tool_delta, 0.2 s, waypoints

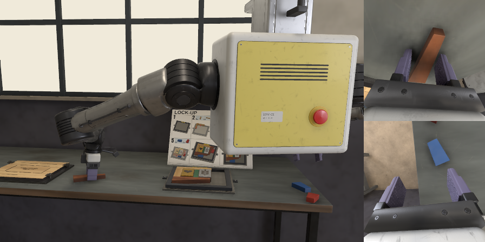R 522 323 1117, -1 90 -43, -100 -1 0, 80. L -384 420 1152, -10 99 -4, 38 0 -93, 46. Base. Camera 1288, 0 15 99, 100 -1 0

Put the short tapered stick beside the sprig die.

R500500500 L501499500500499500460 B500500499
